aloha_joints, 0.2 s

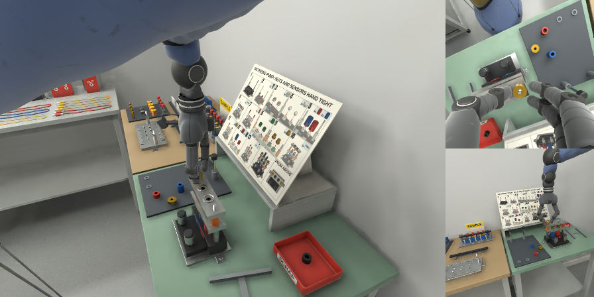R joints 121 46 -120 127 -72 12 125, 607 -241 1026, 0 0 -100, 73 68 0, 29, tips 0 -27 177, 15 25 178, -15 25 178. Torso joints 706. Camera 284 -696 1435, 57 63 -53, 73 -68 -2
[2.104, 0.801, -2.090, 2.224, -1.255, 0.215, 2.184, 0.19, 0.000, -0.027, 0.177, 0.015, 0.025, 0.178, -0.015, 0.025, 0.178, 0.706]

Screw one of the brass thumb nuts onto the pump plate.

[2.113, 0.804, -2.103, 2.227, -1.241, 0.216, 1.782, 0.20, 0.000, -0.027, 0.177, 0.015, 0.025, 0.178, -0.015, 0.025, 0.178, 0.705]
